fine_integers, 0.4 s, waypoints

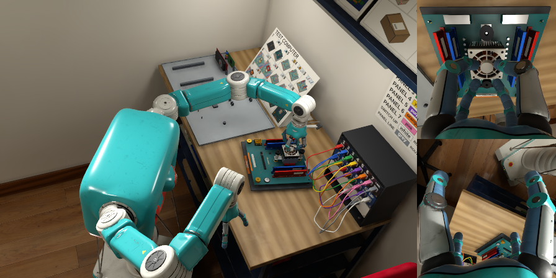R 368 -176 242, 0 -1 -100, -24 97 -1, 126, tips 0 -73 123, 72 0 123, 0 72 123, -72 0 123. L 584 318 128, 1 -1 -100, 88 -48 2, 33, tips 0 23 123, 23 0 123, 0 -23 123, -23 0 123. Base. Camera 388 -826 1326, -9 67 -73, 98 19 5
36752,-17610,24160,3753,-31183,88,12610,0,-7257,12321,7239,0,12327,0,7238,12328,-7240,0,12327,58425,31820,12811,26876,15924,11,3274,0,2335,12314,2299,0,12280,0,-2280,12270,-2278,0,12273,0,0,0

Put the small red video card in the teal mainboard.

36719,-17634,24169,3754,-31194,87,12610,0,-7253,12323,7235,0,12329,0,7235,12329,-7235,0,12329,54642,36080,17396,26519,16548,6,3658,0,2537,12301,2536,0,12282,0,-2517,12272,-2516,0,12276,1,5,-5
